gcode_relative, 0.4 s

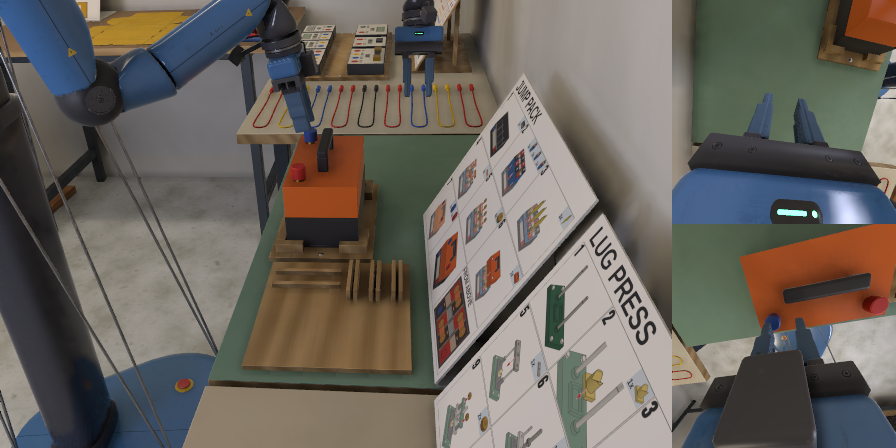R 450 12 173, 20 -2 -98, -10 -99 0, 33. L 674 185 159, -4 -40 -91, -99 10 0, 32. Base. Camera 513 -1028 570, -1 86 -51, 100 -1 -4

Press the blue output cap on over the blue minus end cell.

T1 G91 G1 X-37.2 Y-81.7 Z8.5 A-0.3 B0.0 C0.1 S32.5
